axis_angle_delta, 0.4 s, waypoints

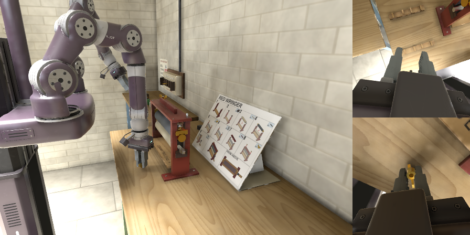R 315 -65 32, 0 0 -100, 74 -67 0, 17. L 335 404 276, 48 -25 -84, -45 -89 1, 34. Base. Camera 184 -898 499, 31 90 -30, 95 -32 -1

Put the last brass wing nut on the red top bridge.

right position: 0.3 -2.1 14.5; rotation: -0.98 0.15 -0.12 0.4; gripper: 0.8
left position: 0.0 0.0 0.0
